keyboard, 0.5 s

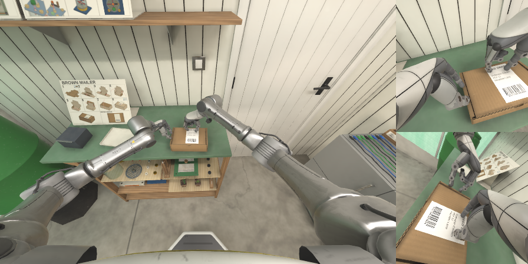R -37 608 565, -1 100 1, -98 -1 19, 20, tips 15 26 134, 15 79 136, 7 47 80, -11 44 71. L -163 609 528, 43 90 -1, 6 -4 -100, 13, tips 15 -30 134, 17 -71 135, 7 -47 80, -11 -44 71. Base. Head 0 48. Camera 696, 0 74 67, 100 0 0

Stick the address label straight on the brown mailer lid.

R> d1 s24 x15 thumb 1 5 -1 index 1 -6 -1 middle 0 0 -7 ring 0 0 -6 L> x1 thumb 0 -1 0
